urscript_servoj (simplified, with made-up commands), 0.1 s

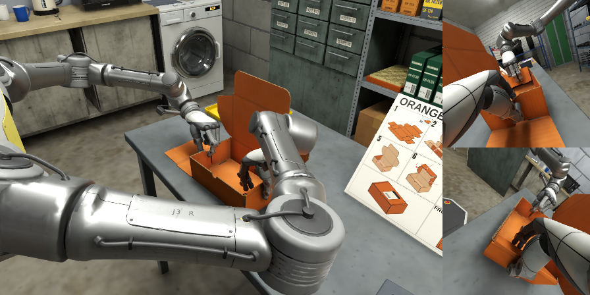R joints 65 50 -65 101 101 -61 -40, 610 -108 54, 0 -5 -100, -12 99 -5, 44, tips 14 21 134, 26 81 135, 7 80 136, -11 43 71. L joints 49 57 -55 101 127 -41 -47, 586 104 53, -14 -49 -86, -29 85 -44, 0, tips 19 -45 121, 19 -61 124, 7 -48 68, -11 -47 60. Torso joints 671. Base. Camera 155 -675 667, 44 71 -55, 84 -54 -3
right: servoj([1.1411, 0.8726, -1.1405, 1.7621, 1.7598, -1.0683, -0.7053])
right: rq_move(147)
right: set_thumb([0.014, 0.021, 0.134])
right: set_index([0.026, 0.081, 0.135])
right: set_middle([0.007, 0.080, 0.136])
right: set_ring([-0.011, 0.043, 0.071])
left: servoj([0.8619, 0.9999, -0.9661, 1.7680, 2.2145, -0.7183, -0.8213])
left: rq_move(255)
left: set_thumb([0.019, -0.045, 0.121])
left: set_index([0.019, -0.061, 0.124])
left: set_middle([0.007, -0.048, 0.068])
left: set_ring([-0.011, -0.047, 0.060])
set_torso([0.671])
set_base([0.000, 0.000, 0.0000])

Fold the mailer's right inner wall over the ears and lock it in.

right: servoj([1.1474, 0.8674, -1.1557, 1.7678, 1.7335, -1.0720, -0.6846])
right: rq_move(150)
left: servoj([0.8518, 0.9921, -0.9626, 1.7586, 2.2219, -0.7224, -0.8318])
left: set_thumb([0.017, -0.060, 0.116])
left: set_index([0.025, -0.036, 0.104])
left: set_middle([0.007, -0.048, 0.069])
left: set_ring([-0.011, -0.046, 0.060])
set_base([0.000, 0.000, 0.0004])
